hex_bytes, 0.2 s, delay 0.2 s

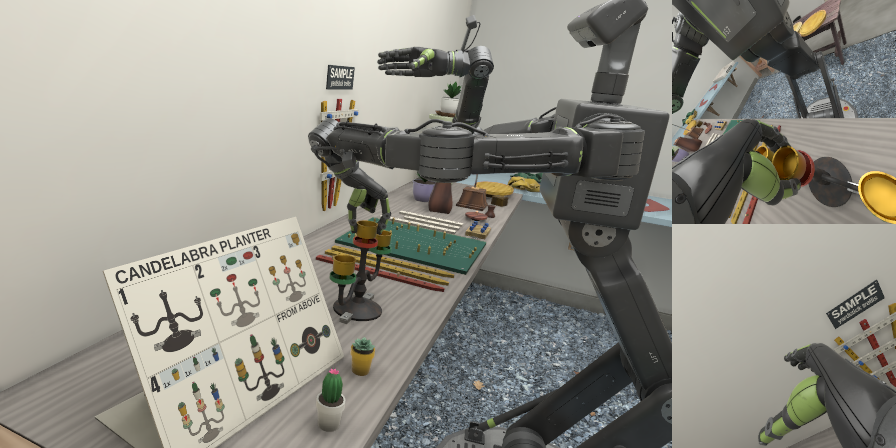R 156 -24 1388, -80 23 -56, -60 -13 79, 96, tips 15 -12 123, 21 106 124, 4 106 125, -13 107 122, -28 104 102. L 102 341 1110, 1 100 1, -96 1 -28, 38, tips 16 -18 125, 24 -73 126, 6 -70 125, -10 -43 55, -22 -42 51. Base. Camera 545, 3 29 96, 100 -9 0

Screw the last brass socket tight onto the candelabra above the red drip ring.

8027FC8038008008000008008008008008008008008008008008008008008008008128028017FF7FB7EFC177F081F8077FC7F2802800800800800800800800800800800800800
